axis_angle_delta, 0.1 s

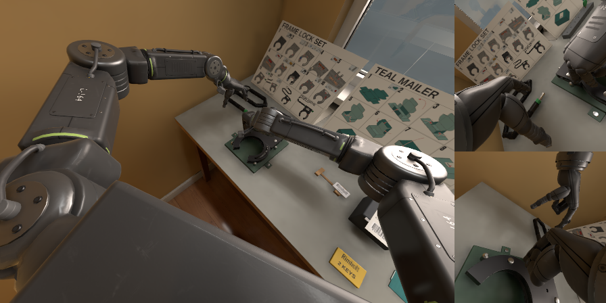R 550 138 844, 10 8 -99, 77 63 12, 0, tips 18 37 68, 14 40 105, 5 37 62, -9 33 56, -19 32 50. L 634 221 892, 0 0 -100, -76 65 0, 81, tips 13 11 103, 20 -89 104, 6 -90 105, -9 -33 55, -18 -33 50. Base. Camera 119 30 1367, 49 22 -84, 40 -91 0

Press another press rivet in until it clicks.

right position: 3.9 -2.5 0.4; thumb: 0.0 0.0 0.0; index: 0.0 0.0 0.0; middle: 0.0 0.0 0.0; ring: 0.0 0.0 0.0; little: 0.0 0.0 0.0
left position: -0.1 0.0 0.0; rotation: -0.77 -0.51 0.39 0.1; thumb: -0.1 0.0 0.0; index: 0.0 0.0 0.0; middle: 0.0 0.0 -0.1; ring: 0.0 0.0 0.0; little: 0.0 0.0 0.0
base: 0.0 0.0 0.0
